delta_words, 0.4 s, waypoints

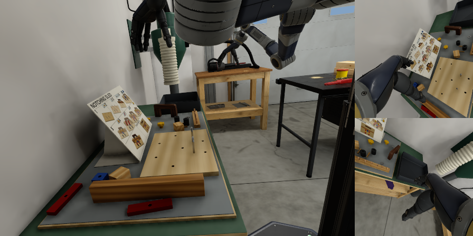R 327 108 1253, 0 100 0, -93 0 36, 96, tips 15 -12 123, 21 106 124, 4 106 125, -13 107 122, -28 104 102. L -66 -29 622, 0 100 0, 76 0 -65, 96, tips 15 12 123, 21 -106 124, 4 -106 125, -13 -107 122, -28 -104 102. Base. Camera 417, -4 33 94, 99 11 0

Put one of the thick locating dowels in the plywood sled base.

R up 1 near 1 tipaway 0 L near 1 tipaway 0 B560493474
